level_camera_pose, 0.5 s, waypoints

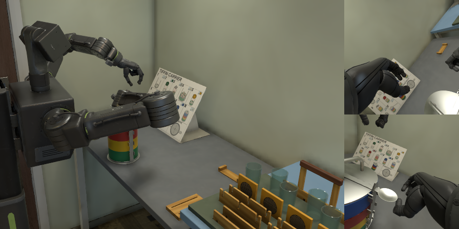R -114 611 1397, -9 91 40, 81 -16 56, 12, tips 14 22 91, 15 56 92, 5 37 62, -8 34 55, -18 33 50. L -151 481 1527, 19 98 6, -94 20 -28, 22, tips 12 -22 105, 19 -56 105, 5 -56 105, -8 -34 56, -18 -33 50. Base. Camera 820, 1 38 93, 100 -2 0
R472653599491591540581484556012t500500500i500500500m500500500r500500500l500500500 L462620632519598506406520472022t500500500i500500500m500500500r500500500l500500500 B500500500

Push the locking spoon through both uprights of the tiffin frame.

R481648587491591540581484556013l501500500 Li500501500
